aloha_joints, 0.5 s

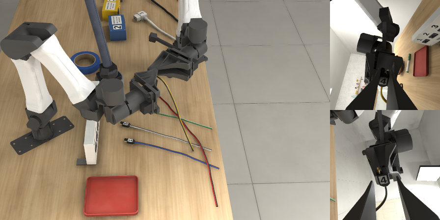R joints 27 -3 144 -55 25 95, 259 -2 223, -4 100 2, 3 -2 100, 38. L joints 33 -23 156 -42 47 90, 233 9 223, 23 -97 -1, -1 1 -100, 16. Camera 1048 -621 1055, -55 46 -70, 63 78 2
[0.579, -0.404, 2.723, -0.737, 0.812, 1.572, 0.21, 0.479, -0.047, 2.521, -0.958, 0.443, 1.652, 0.51]

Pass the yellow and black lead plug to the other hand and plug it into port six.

[0.579, -0.404, 2.724, -0.739, 0.812, 1.572, 0.50, 0.479, -0.047, 2.519, -0.953, 0.443, 1.651, 0.08]
